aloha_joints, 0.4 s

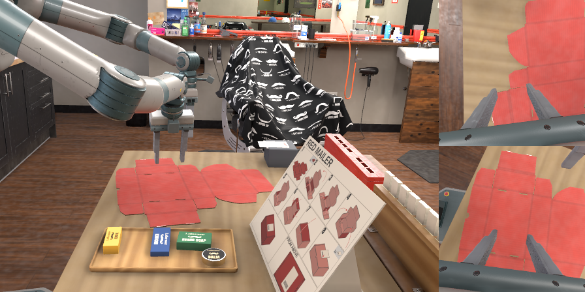R joints 59 28 -81 95 70 -72 -27, 579 -48 117, -1 28 -96, 100 3 0, 70. L joints 73 30 -94 78 81 -72 50, 678 185 134, 0 -7 -100, 3 -100 7, 70. Torso joints 865. Base. Camera 397 -1377 594, 24 92 -31, 97 -24 3
[1.276, 0.532, -1.632, 1.361, 1.407, -1.259, 0.878, 0.55, 1.037, 0.491, -1.417, 1.658, 1.219, -1.250, -0.475, 0.55, 0.865, 0.000, 0.000, 0.000]

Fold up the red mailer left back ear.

[1.257, 0.541, -1.638, 1.349, 1.398, -1.232, 0.860, 0.55, 1.037, 0.492, -1.417, 1.660, 1.218, -1.251, -0.473, 0.55, 0.865, 0.000, 0.000, 0.000]
